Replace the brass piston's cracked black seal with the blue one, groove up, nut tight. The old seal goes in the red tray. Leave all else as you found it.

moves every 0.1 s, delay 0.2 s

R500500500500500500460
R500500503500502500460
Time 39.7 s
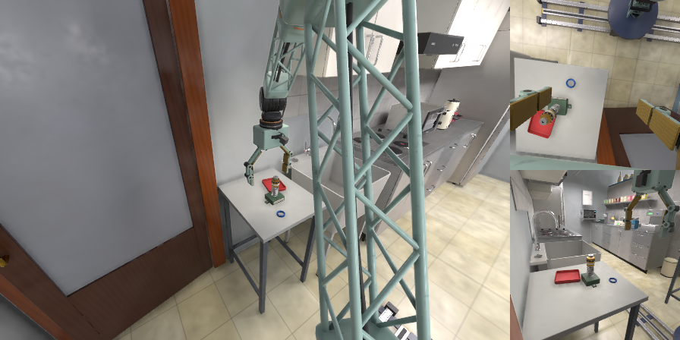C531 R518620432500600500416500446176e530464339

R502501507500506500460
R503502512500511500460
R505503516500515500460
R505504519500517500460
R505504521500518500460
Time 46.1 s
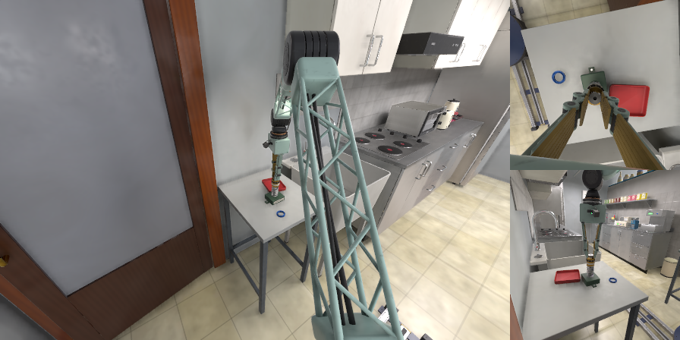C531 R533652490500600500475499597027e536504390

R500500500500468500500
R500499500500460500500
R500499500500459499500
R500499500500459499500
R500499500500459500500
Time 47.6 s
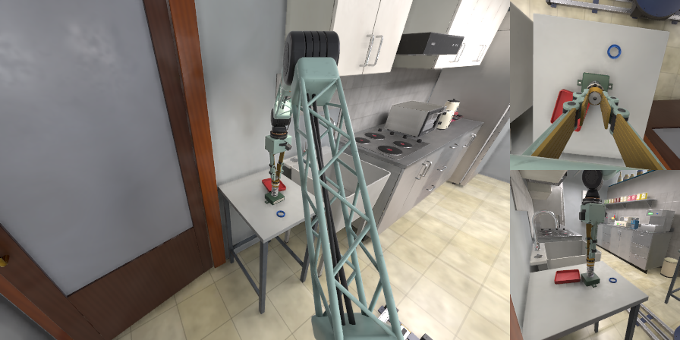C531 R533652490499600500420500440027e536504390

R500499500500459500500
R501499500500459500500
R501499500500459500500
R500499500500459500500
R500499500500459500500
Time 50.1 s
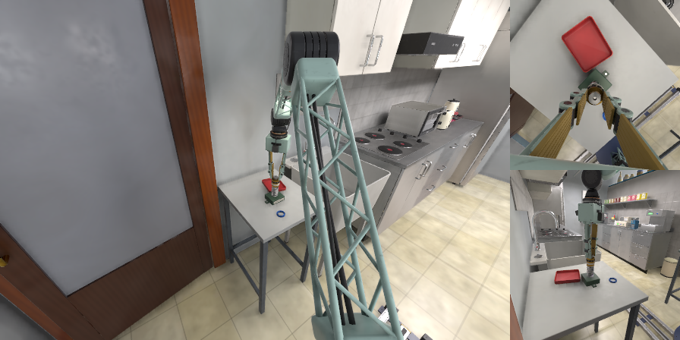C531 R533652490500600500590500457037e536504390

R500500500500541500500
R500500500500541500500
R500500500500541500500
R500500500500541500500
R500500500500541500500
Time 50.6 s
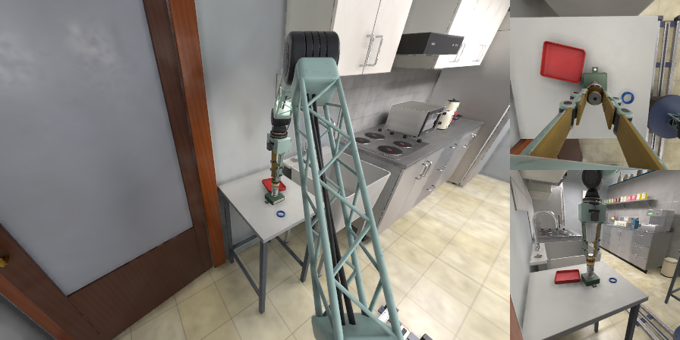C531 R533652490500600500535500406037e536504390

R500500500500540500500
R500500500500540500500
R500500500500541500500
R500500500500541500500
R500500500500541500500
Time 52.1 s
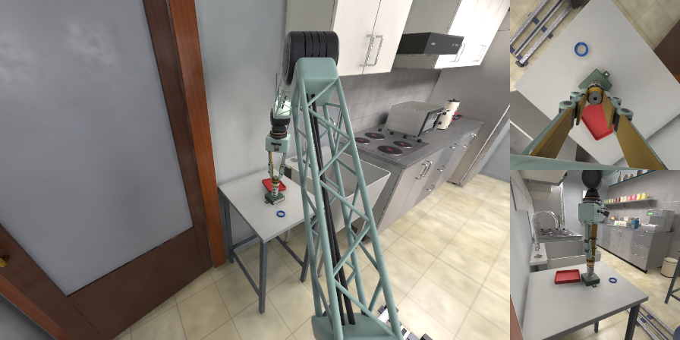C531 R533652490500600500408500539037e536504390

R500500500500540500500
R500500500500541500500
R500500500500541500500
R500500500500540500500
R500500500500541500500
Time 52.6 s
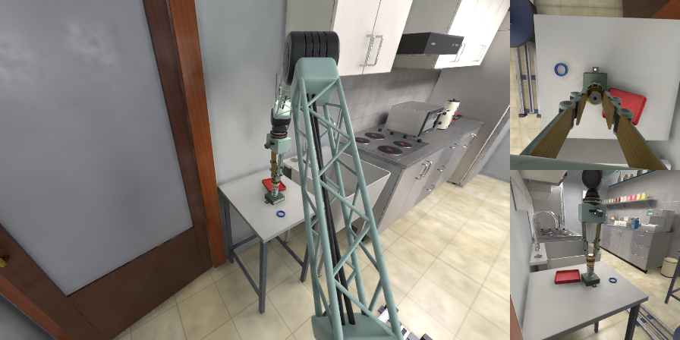C531 R533652490500600500462500592037e536504390

R500500500500541500500
R500500500500540500500
R500500500500540500500
R500500500500541500500
R500500500500541500500
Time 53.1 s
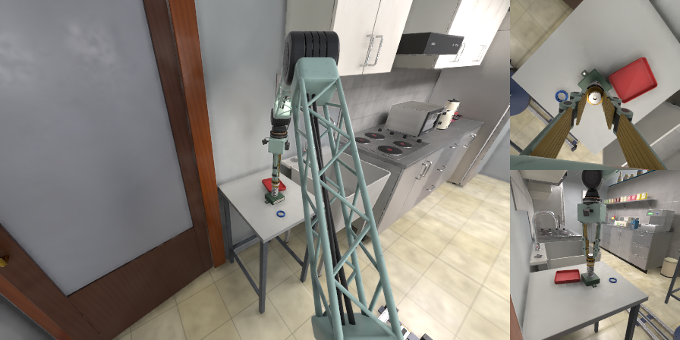C531 R533652490500600500537500593037e536504390

R500500500500541500500
R500500500500541500500
R500500500500535500500
R500500500500520500500
hold
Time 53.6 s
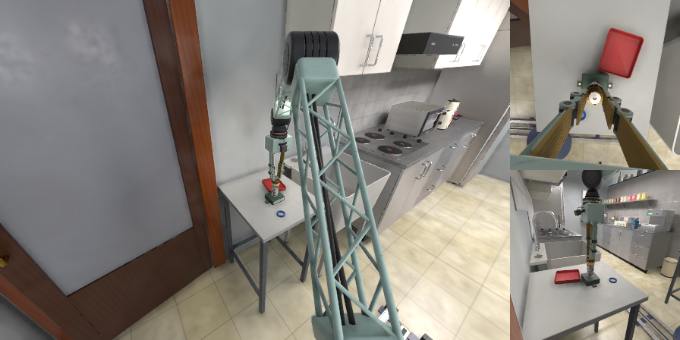C531 R533652490500600500591500540037e536504390

hold
R500500500500500500485
hold
hold
hold
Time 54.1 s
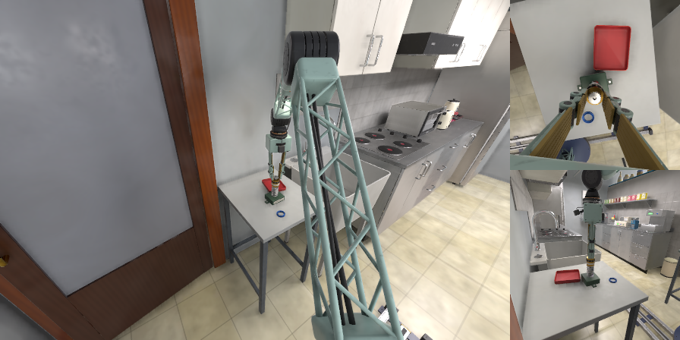C531 R533652490500600500597500523036e536504390

R500500500500494500500
R500500500500479500494
R500500500500465500500
R500500500500460500500
R500500500500460500500
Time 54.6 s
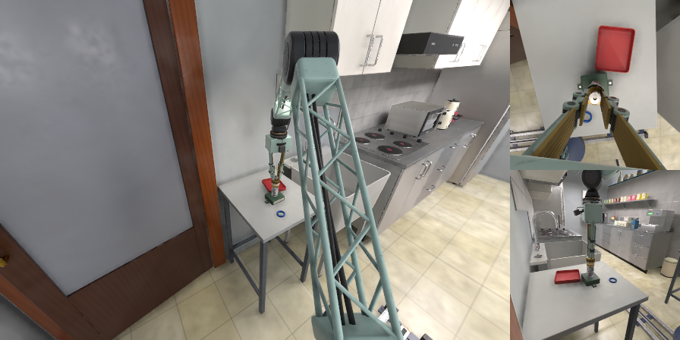C531 R533652490500600500593500536027e536504390

R500500500500459500500
R500500500500459500500
R500500500500460500500
R500500500500459500500
R500500500500459500500
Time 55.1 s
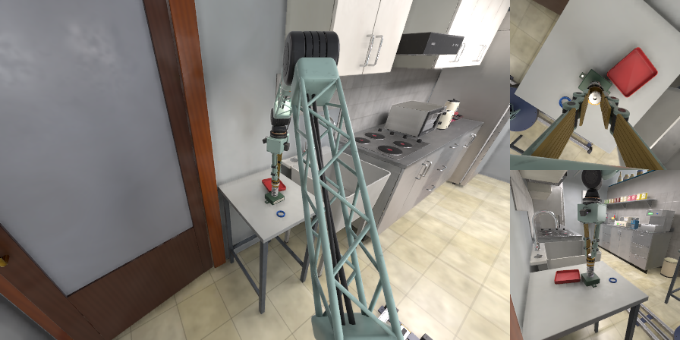C531 R533652490500600500542500591027e536504390

R500500500500459500500
R500500500500459500500
R500500500500459500500
R500500500500460500500
R500500500500460500500
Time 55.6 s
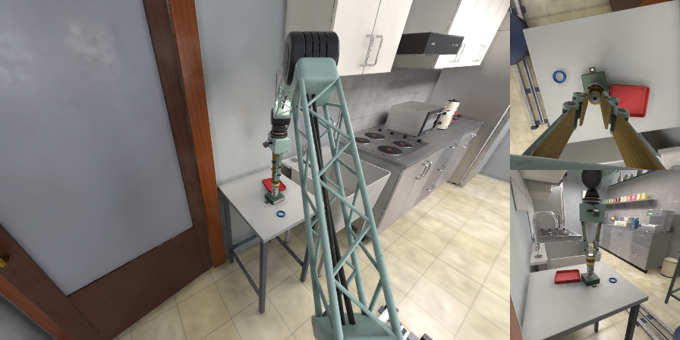C531 R533652490500600500466500594027e536504390

R500500500500459500500
R500500500500459500500
R500500500500459500500
R500500500500459500500
R500500500500459500500
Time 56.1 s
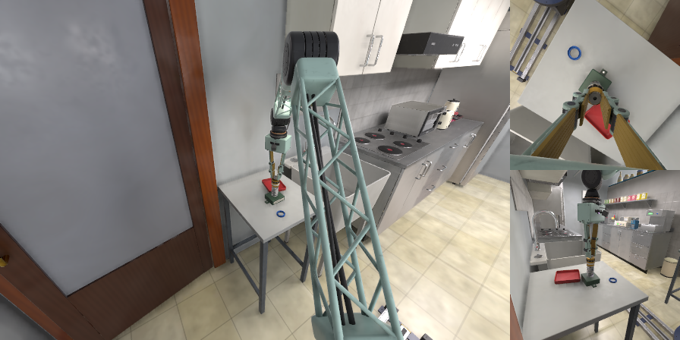C531 R533652490500600500410500544027e536504390

R500500500500460500500
R500500500500460500500
R500500500500459500500
R500500500500459500500
R500500500500459500500
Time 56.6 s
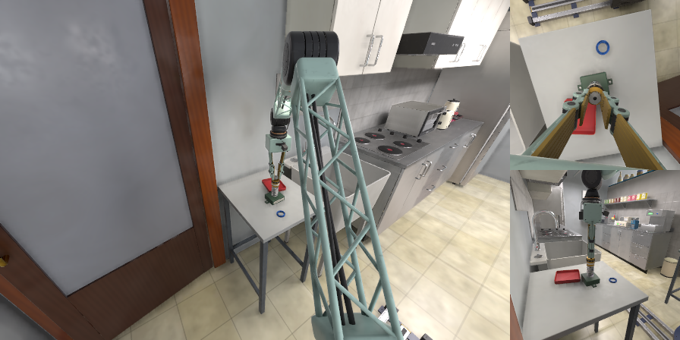C531 R533652490500600500405500469027e536504390

R501500500500459500500
R501500500500460500500
R500500500500460500500
R500500500500459500500
R500500500500459500500
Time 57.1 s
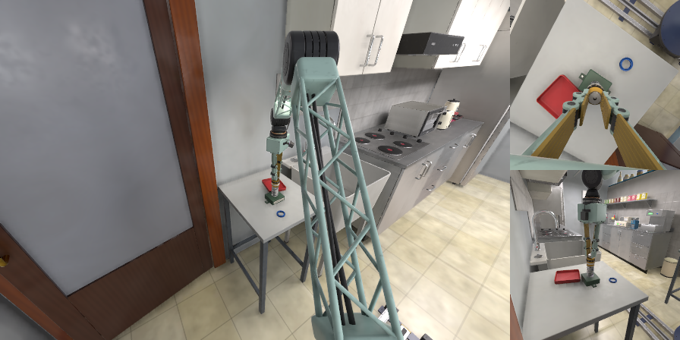C531 R533652490500600500454500411027e536504390

R501500500500459500500
R501500500500459500500
R500500500500460500500
R500500500500460499500
R500500500500459499500
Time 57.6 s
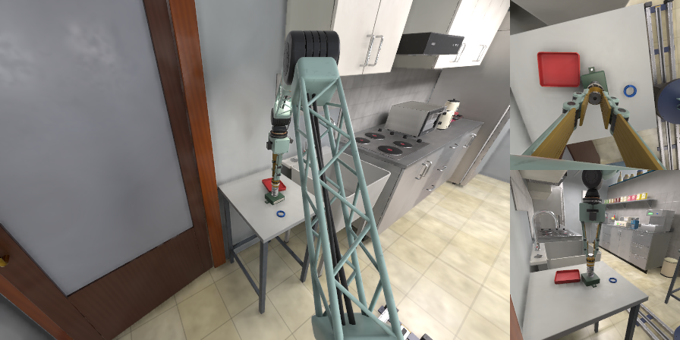C531 R533652490500600500530500405027e536504390

R500500500500459500500
R501500500500459500500
R501500500500459500500
R500500500500467500500
R500500500500484500500
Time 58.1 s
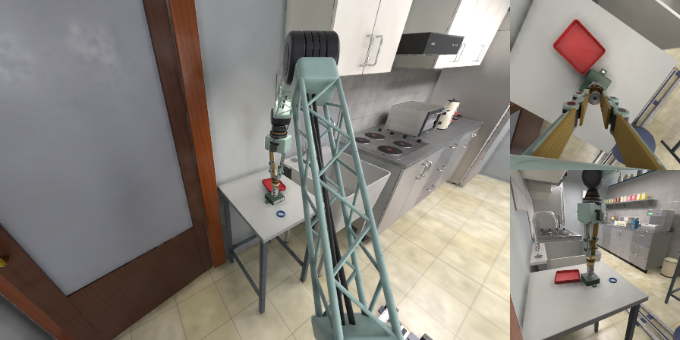C531 R533651490500600500588500452027e536504390

R500500500500496500500
hold
hold
R500500500500500500510
R500500500500500500509
hold
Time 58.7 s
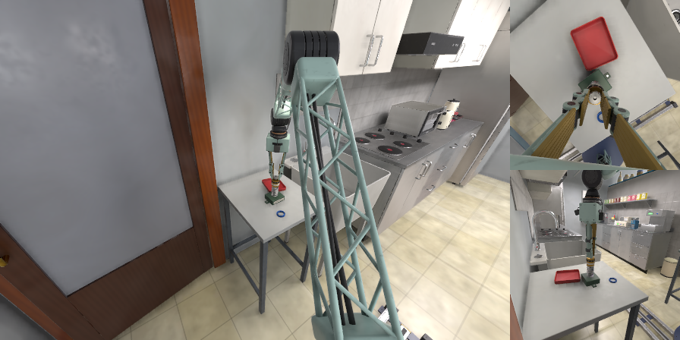C531 R533651490500600500598500481027e536504390

hold
hold
hold
R500500500500508500500
R500500500500524500500
R500500500500536500500
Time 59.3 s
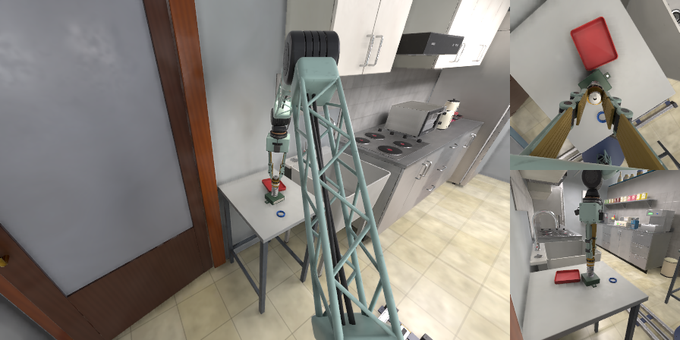C531 R533651490500600500598500481036e536504390

R500500500500541500500
R500500500500541500500
R500500500500541500500
R500500500500541500500
R500500500500540500500
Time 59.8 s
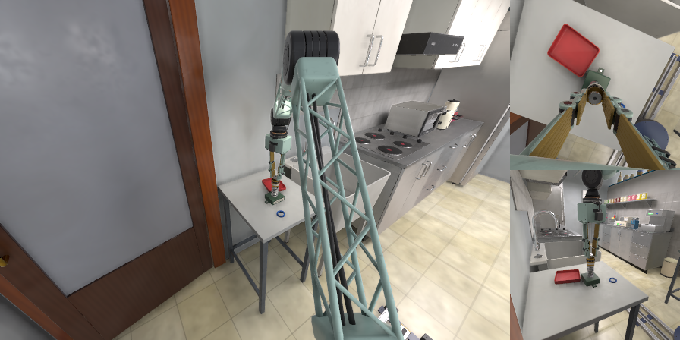C531 R533651490500600500568500427036e536504390

R500500500500540500500
R500500500500541500500
R500500500500541500500
R500500500500540500500
R500500500500540500500
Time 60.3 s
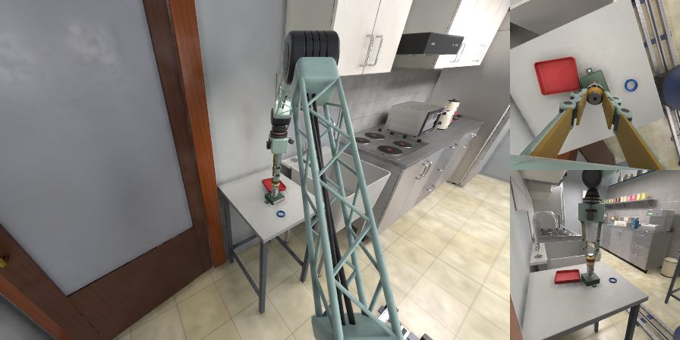C531 R533651490500600500498500400036e536504390

R500500500500541500500
R500500500500541500500
R500500500500541500500
R500501500500540500500
R500501500500540500500
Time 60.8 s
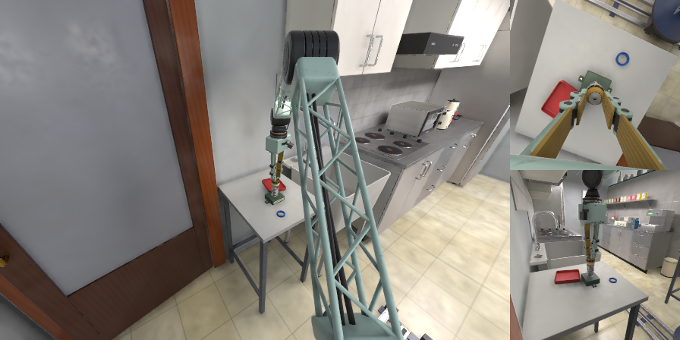C531 R533651490500600500428500430036e536504390

R500500500500541501500
R500499500500541501500
R500500500500540500500
R500501500500540500500
R500500500500541500500
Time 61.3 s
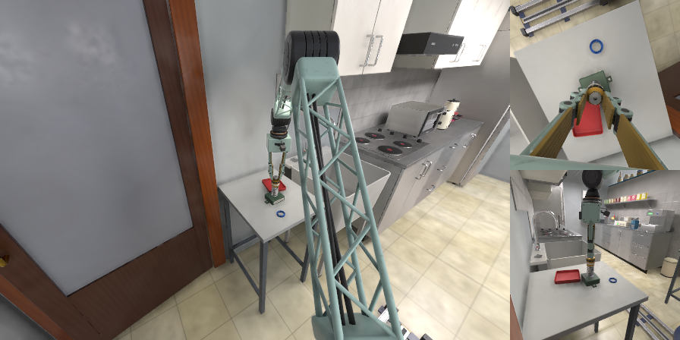C531 R533651490500600500400500500036e536504390

R500499500500541500500
R499500500500540500500
R500501500500541500500
R500500500500541500500
R500500500500541500500
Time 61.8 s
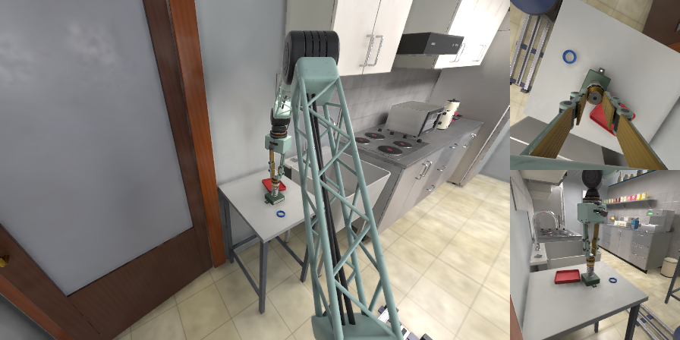C531 R533652490500600500428500569036e536504390

R500500500500541500500
R500500500500540500500
R500500500500540501500
R500500500500541501500
R501500500500541500500
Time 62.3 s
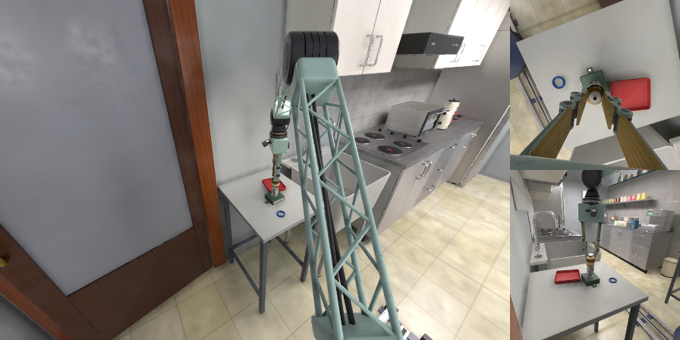C531 R533652490500600500497500600036e536504390

R500500500500540500500
R500500500500540500500
R500500500500541500500
R500500500500541500500
R500500500500540500500
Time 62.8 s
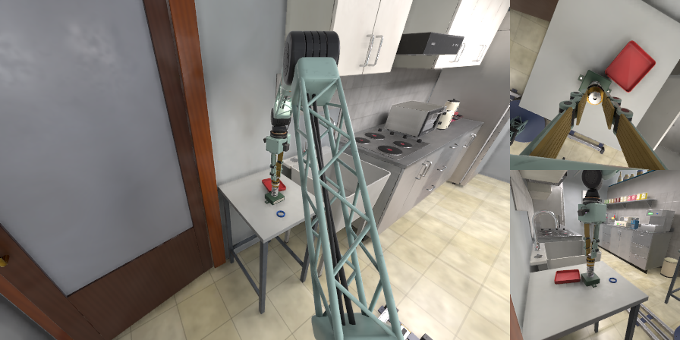C531 R533652490500600500568500574036e536504390

R500500500500530500500
R500501500500514500500
R500500500
R500500500500499500486
hold
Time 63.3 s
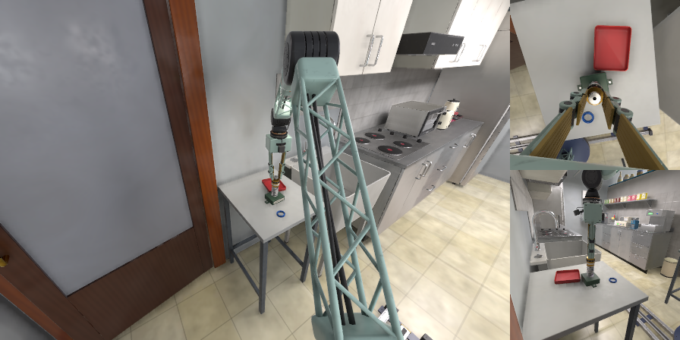C531 R533652490500600500597500524036e536504390

hold
hold
hold
hold
R500500500500500500494
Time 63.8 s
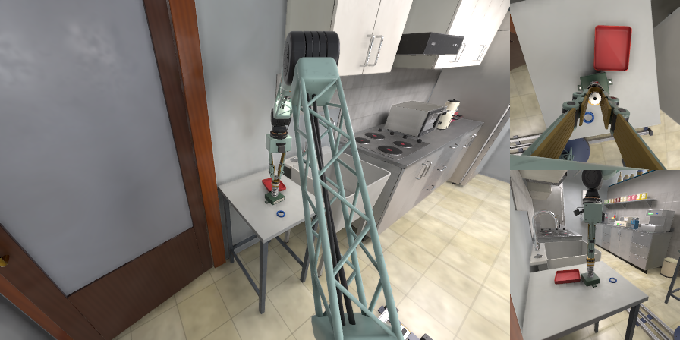C531 R533652490500600500597500524027e536504390

R500500500500489500500
R500500500500473500500
R500500500500463500500
R500500500500460500500
R500500500500459500500
R500500500500459500500
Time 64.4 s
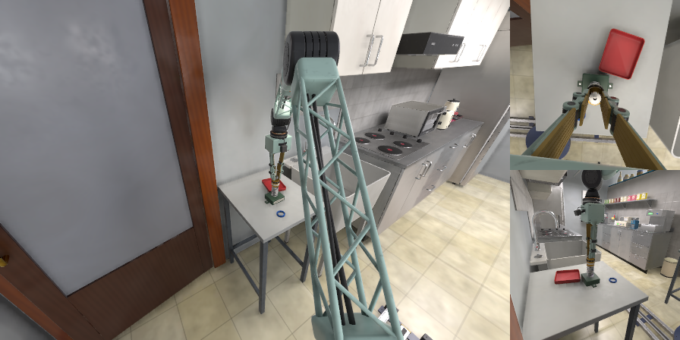C531 R533652490500600500583500555027e536504390

R500500500500459500500
R500500500500459500500
R500500500500459500500
R500500500500459500500
R500500500501460500500
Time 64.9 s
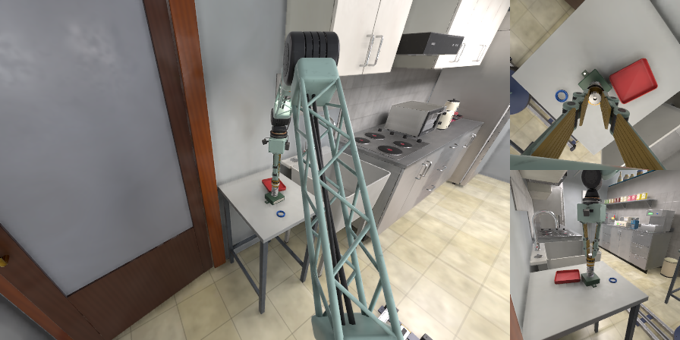C531 R533652490500600500520500598027e536504390

R500500500501460500500
R500500500500459500500
R500500500500459500500
R500500500500459500500
R500500500500459499500
